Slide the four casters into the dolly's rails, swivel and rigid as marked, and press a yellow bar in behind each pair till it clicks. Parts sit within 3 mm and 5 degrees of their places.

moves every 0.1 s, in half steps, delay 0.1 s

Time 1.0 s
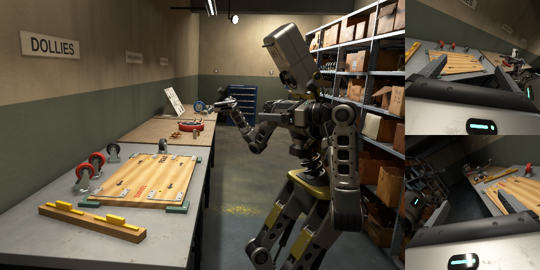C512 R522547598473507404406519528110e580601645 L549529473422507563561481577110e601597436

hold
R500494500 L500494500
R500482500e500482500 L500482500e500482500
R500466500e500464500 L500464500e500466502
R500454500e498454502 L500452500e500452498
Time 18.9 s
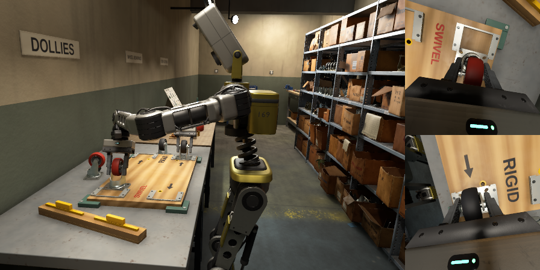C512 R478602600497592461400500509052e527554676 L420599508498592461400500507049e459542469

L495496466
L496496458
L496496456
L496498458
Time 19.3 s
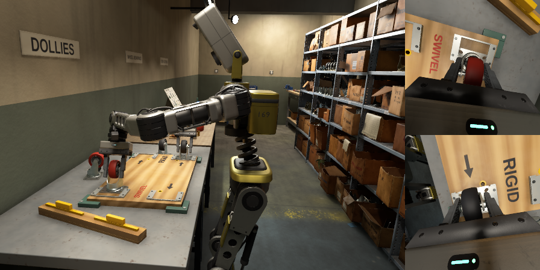C512 R478602600497592461400500509052e527554676 L419598499498592462400500507049e462541462

L497500470498498500500
L499500484
L500498494
hold
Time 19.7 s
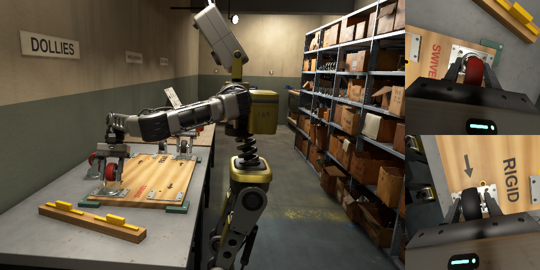C512 R478602600497592461400500509052e527554676 L418599495498592461400500506049e463541460

hold
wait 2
R502500502500500500528 L500502498500500500529
hold
hold
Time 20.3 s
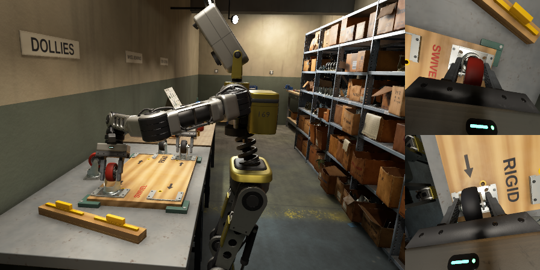C512 R478602601497592461400500509080e528554676 L418599495498592461400500506049e464541459

hold
hold
hold
hold
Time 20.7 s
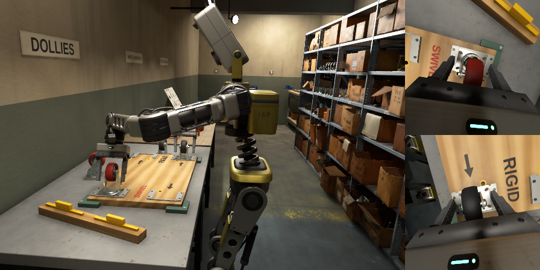C512 R478602601497592461400500509080e528553676 L418599494498592461400500506078e464541459

hold
R500496500 L502490504
R500490502 L502474508
R500480506 L499452514500502500500e492472506
R500470510 L499432522e488450509
R502460512 L495432532500510500500e485440515
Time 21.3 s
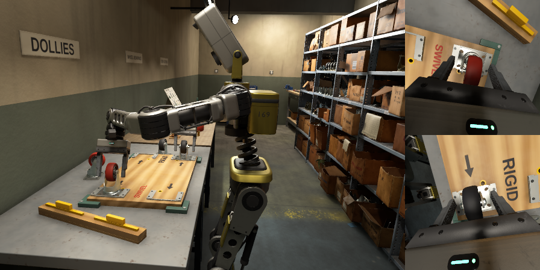C512 R478599601497592461400500509080e528551677 L418592496498592461400500507078e462535460

R501452514 L488450540500524500500e485448521
R497450516e502484504 L482468545500534500500e485456527
R489456520502502500500e500478506 L480480547500536500500e487468529
R479466525 L478484547500538500500
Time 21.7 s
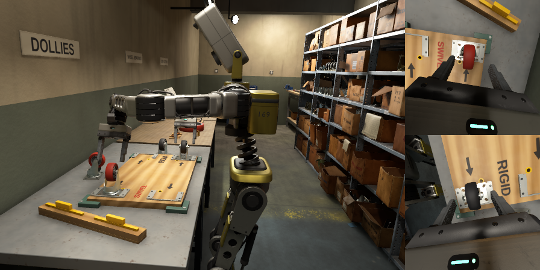C512 R478590604497592461400500509080e528547679 L416582504492592462402500522078e459527464

R465476533502504500500 L478488547500538500500
R457486534502506498500 L478492547500538500500
R455494534504506498500 L478494547500538500500
R457500532504504500500 L476496547500538502500
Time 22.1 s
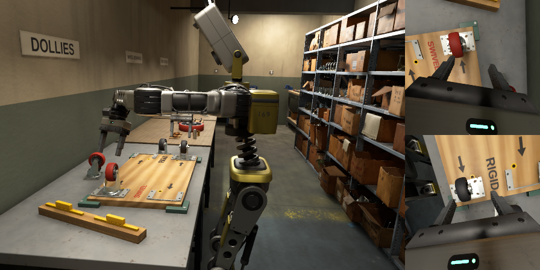C512 R470584612496593463401501513080e525546678 L410579516480592466414501552078e456524472

R459504532502504500500 L476496547500538502500
R457506534502504500500 L478496549500538500500
R454508538504506500500 L478498549500538500500
R454510542504506500500 L478498549500538502500
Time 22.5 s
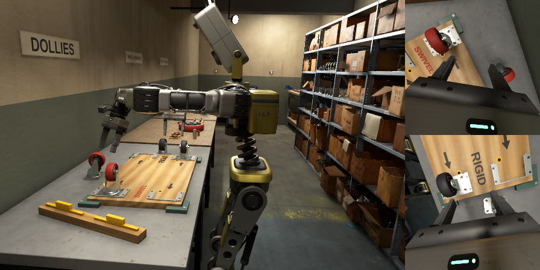C512 R462585618495594465401501515080e523548677 L406579525472592472430500572078e455523476

R458510548504506500500 L478500549500538502500
R464510551504506500500 L478502549500538500500
R470510551504506500500 L478504549500538500500
R478510547 L476504549500538500500
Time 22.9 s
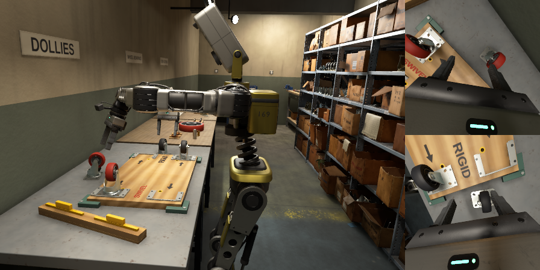C512 R452587629494595468402500520080e519549676 L400579537464592482457501590078e453524483

R484508539502502500500 L476506547502538500500
R489506530 L476512545502538502500
R493504520 L474518541500536502500
R498502512 L475524533500526500500
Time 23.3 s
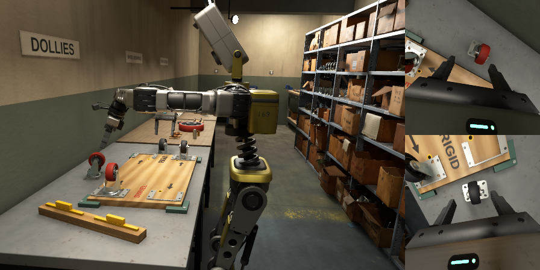C512 R449589637494595469402500521080e520549676 L395581547460592494484500599078e453526489

L479526521500516500500
R500500502 L488520509
L494510504
L498502500
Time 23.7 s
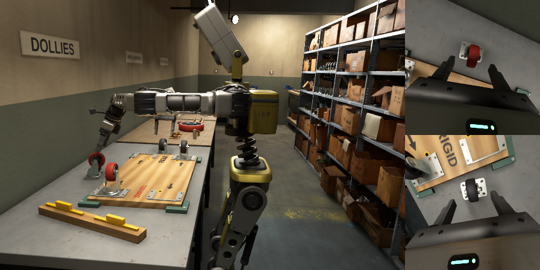C512 R448589638493595469402500521080e520549677 L391585551460592498495500600078e452528492

hold
hold
hold
hold
R498512496 L496512500
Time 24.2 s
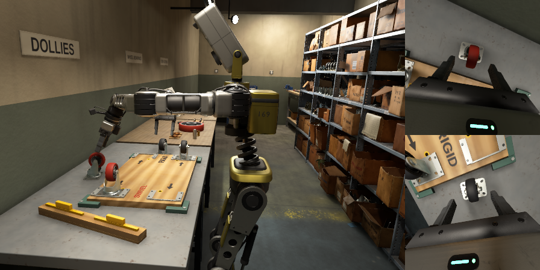C512 R448589638493595469402500521080e520549677 L391585551460592498494500600078e452528492

R498526492500502500500 L490526500500502500500
R497546486 L480546499
R497558482 L474560499
R495562482 L474564501
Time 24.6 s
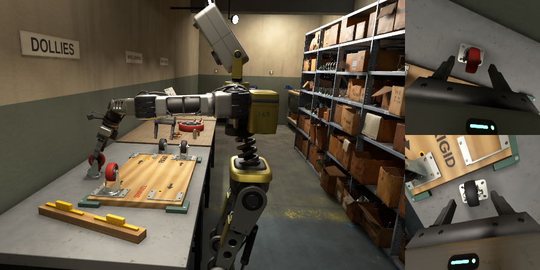C512 R448596636493595469403500522080e520551676 L388593550460592498495500600078e452531494

R495558482 L476558499
R499544486 L482542499
R498528492 L488528500
R500514496 L494514500
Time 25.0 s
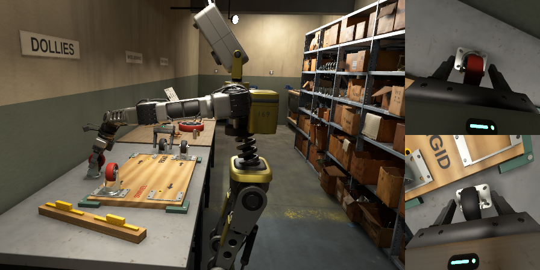C512 R447607633493595469403500522080e519556674 L383604550460592498495500600078e453538499

hold
hold
hold
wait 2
R500500500500500500460 L500500500500500500460
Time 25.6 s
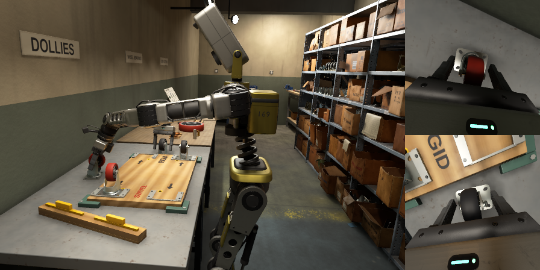C512 R447608632493595469403500522080e519557673 L383605550460592498495500600078e453539500

R500500500500500500460 L500500500500500500460
R500500500500500500460 L500500500500500500460
R500500500500500500460 L500500500500500500490
R500498500500500500490 L500496500500500500490
R498492500500500500490 L502482498500500500490
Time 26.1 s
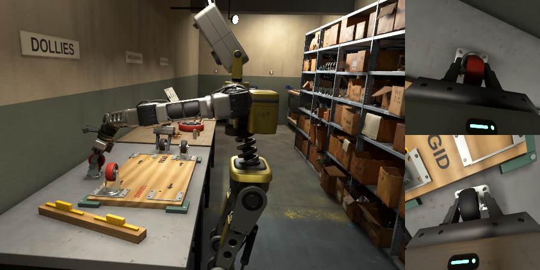C512 R447608632493595469403500522052e519557673 L383605550460592498495500600049e453539500

R498484500500500500490 L506466496500502500500
R500470498 L522452489502512500500
R500458496 L543448478500520500500
R496448490500498500500 L555458472500528502500
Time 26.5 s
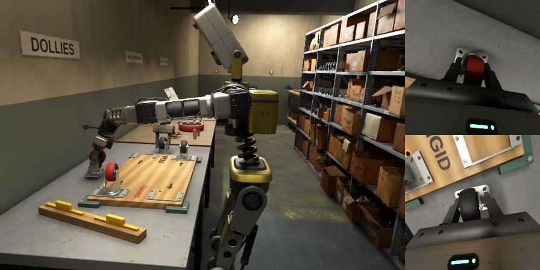C512 R447605632493595469403500522052e519556674 L385600549460592500499500600049e453536495

R493444484500496500500 L557472472500536502500
R485450471500496500500 L559484470500538500500e513482422
R480460459500496500500 L559486470500538500500
R476472451500496500500 L561490470500538500500
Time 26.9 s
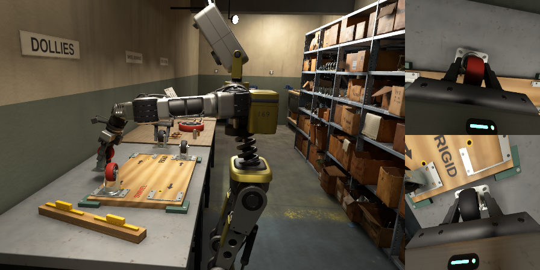C512 R445595628494595469402501520052e514555673 L397593543461592509523500597049e455531477

R474482445500496500500 L561492470500538498500
R472490443500496502500 L561494470500538500500
R472498443500494502500 L559494470500538500500
R474502443 L561496470500538500500
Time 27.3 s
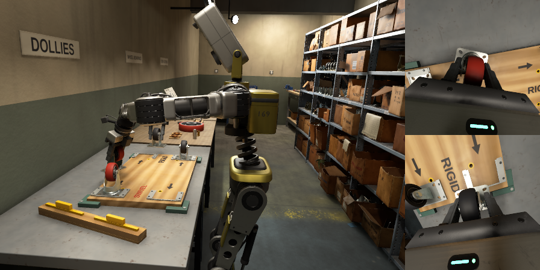C512 R440591617495595469401500517052e504558667 L410592537465592520549500587049e461530462

R474506445500496500500 L561496470500538500500
R474508445498496500500 L561498470500538500500
R474508445498496500500 L561500470500538500500
R474510443500494500500 L561498470500538500500e538494456
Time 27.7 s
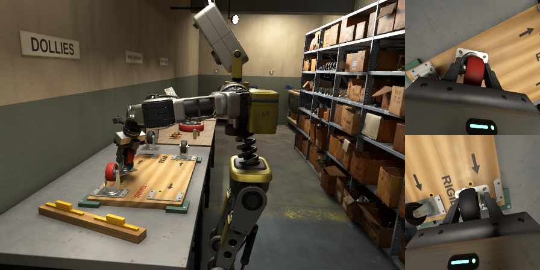C512 R434592604496595469401500514052e494561659 L423592531472592529572500569049e468530450

R474512445 L563498469500536500500e540490458
R476514451500496502500 L561496468500536500500
R480514457 L563498469500538500500
R485516469 L561500468500538500500
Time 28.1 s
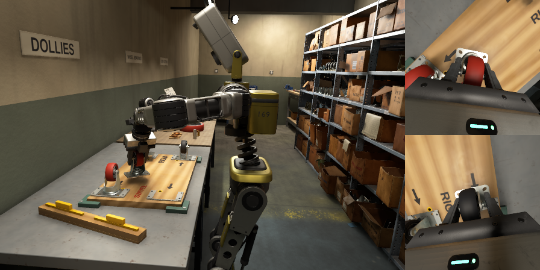C512 R428596591497595469400500510052e485563648 L439592524482592536590501543049e480529438

R493516480 L561500468500538500500
R496514492 L563500469500538500500
R500512498 L563500469500538500500
L563502467500536500500
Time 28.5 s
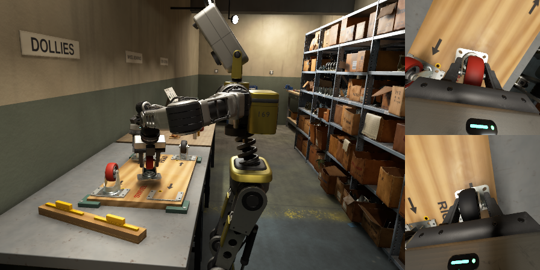C512 R426599587497595469400500510052e485564646 L451592518492591540598501519049e488529433

L563504467500534500500
L561508468500528500500
L555512470500518500500
R500498502 L537518479498508500500
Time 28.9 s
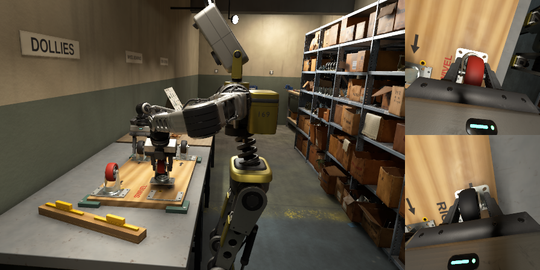C512 R426601587497595468400500510052e485565646 L464593511501591541600501495049e499530427

L518520491
L504510498
hold
L500498500
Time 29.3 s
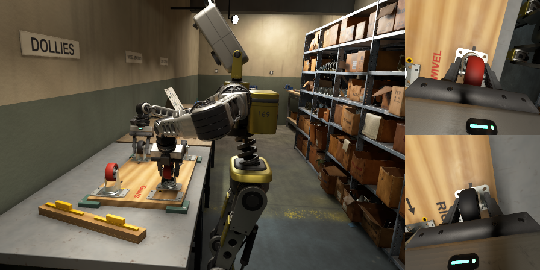C512 R426601588497595468400500510052e485565646 L469597508503592540600501491049e503530426

hold
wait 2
R500500506500498500500 L500502494502502498500
R500504510 L500504490502504498500
R500506508 L500504490
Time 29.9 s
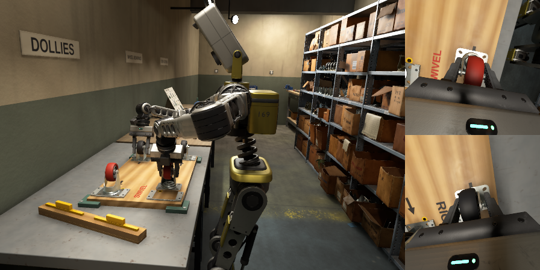C512 R426601588497595468400500509052e485565646 L469598508504592540600500490049e503530426

R502506506 L500502492
R504502512 L500500488
R503500518 L499498484
R501500514 L500496488
